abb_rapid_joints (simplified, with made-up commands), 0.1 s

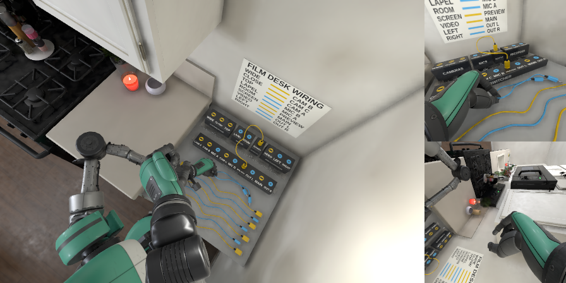R joints 152 -3 -50 44 102 -87 -53, 407 134 583, 70 25 -67, -32 95 1, 10, tips 15 29 125, 15 65 125, 6 44 74, -10 40 66, -21 39 60. L joints 111 63 -108 124 33 -45 108, 568 120 33, 28 -48 -83, -96 -20 -20, 0, tips 9 -43 125, 18 -46 124, 6 -45 63, -10 -42 56, -22 -41 51. Torso joints 169. Base. Camera 355 17 1028, 29 22 -93, 77 -63 8
T_ROB_R: MoveAbsJ [151.6,-3.4,-49.8,43.8,102.3,-87.2,-53.1], v10, fine, tool0;
T_ROB_R: g_MoveTo 9.9;
T_ROB_R: Set_thumb [14.7,29.4,124.7];
T_ROB_R: Set_index [15.2,64.6,125.4];
T_ROB_R: Set_middle [6.3,44.0,74.2];
T_ROB_R: Set_ring [-9.7,40.2,65.8];
T_ROB_R: Set_little [-21.3,39.4,59.7];
T_ROB_L: MoveAbsJ [110.8,63.4,-108.2,124.1,33.1,-44.7,108.5], v10, fine, tool0;
T_ROB_L: g_MoveTo 0.0;
T_ROB_L: Set_thumb [8.7,-42.6,124.6];
T_ROB_L: Set_index [17.5,-45.9,123.9];
T_ROB_L: Set_middle [6.2,-44.7,63.5];
T_ROB_L: Set_ring [-10.3,-42.4,56.4];
T_ROB_L: Set_little [-22.1,-41.4,51.2];
Set_torso [169.2];
Set_base [0.0,0.0,0.0];

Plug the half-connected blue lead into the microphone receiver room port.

T_ROB_R: g_MoveTo 9.7;
T_ROB_R: Set_index [14.3,64.2,125.3];
T_ROB_R: Set_middle [6.3,43.6,73.4];
T_ROB_R: Set_ring [-9.8,40.5,65.6];
T_ROB_R: Set_little [-21.1,39.5,59.7];
T_ROB_L: MoveAbsJ [110.8,63.3,-108.1,124.1,33.1,-44.8,108.6], v10, fine, tool0;
T_ROB_L: g_MoveTo 8.8;
T_ROB_L: Set_thumb [14.7,-26.6,124.6];
T_ROB_L: Set_index [14.5,-66.9,125.9];
T_ROB_L: Set_middle [6.2,-43.7,73.5];
T_ROB_L: Set_ring [-10.3,-40.4,64.4];
T_ROB_L: Set_little [-21.1,-39.4,58.2];
